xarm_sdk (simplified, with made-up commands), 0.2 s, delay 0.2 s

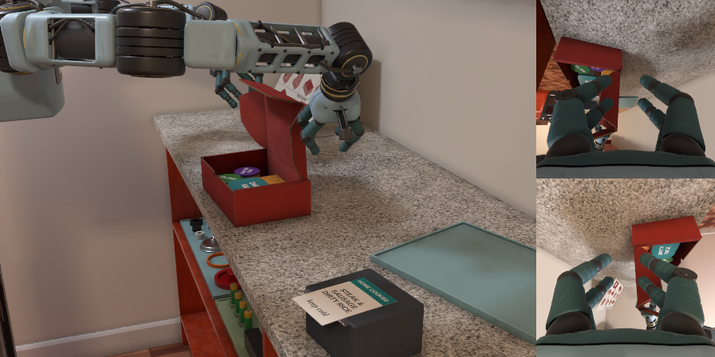R 574 -283 1062, 11 58 -80, -99 16 -2, 36, tips 19 -26 131, 19 26 131, -19 26 131, -19 -26 131. L 539 137 1061, 21 -56 -80, 95 32 3, 36, tips 18 26 131, 19 -26 131, -19 -26 131, -19 26 131. Base. Camera 127 -1343 1389, 28 90 -33, 95 -31 -3
right.set_servo_cartesian([574.1, -283.3, 1061.8, -178.3, 36.4, -98.2])
right.set_gripper_position(277)
right.move_thumb(18.5, -26.4, 131.3)
right.move_index(18.6, 26.2, 130.7)
right.move_middle(-18.6, 25.9, 130.7)
right.move_ring(-18.6, -25.8, 130.7)
left.set_servo_cartesian([539.4, 137.0, 1060.7, 178.1, 36.4, 107.6])
left.set_gripper_position(274)
left.move_thumb(18.3, 26.2, 131.3)
left.move_index(18.6, -26.0, 130.9)
left.move_middle(-18.6, -25.8, 130.9)
left.move_ring(-18.6, 26.3, 130.9)
base.move(0.0, 0.0, 0.0)

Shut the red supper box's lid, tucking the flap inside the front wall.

right.set_servo_cartesian([571.2, -257.2, 1060.8, -176.3, 36.6, -95.9])
right.set_gripper_position(369)
right.move_thumb(18.5, -32.4, 130.3)
right.move_index(18.6, 32.2, 130.7)
right.move_middle(-18.6, 32.9, 130.7)
right.move_ring(-18.6, -32.8, 130.7)
left.set_servo_cartesian([553.0, 100.1, 1059.1, 176.4, 36.3, 100.9])
left.set_gripper_position(365)
left.move_thumb(18.3, 32.2, 131.3)
left.move_index(18.6, -32.0, 130.9)
left.move_middle(-18.6, -32.8, 130.9)
left.move_ring(-18.6, 32.3, 130.9)
